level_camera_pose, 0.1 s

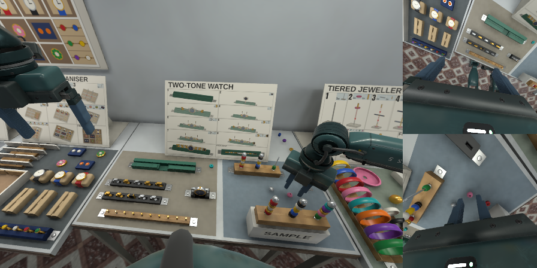R 291 444 265, 0 100 0, 73 0 -68, 29. L -300 203 257, 0 100 1, 99 0 11, 110. Base. Camera 492, 0 64 77, 100 0 0
R573611316500600500573500432029 L425551314500600501599500511110 B500500500

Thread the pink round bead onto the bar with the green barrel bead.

R573614316
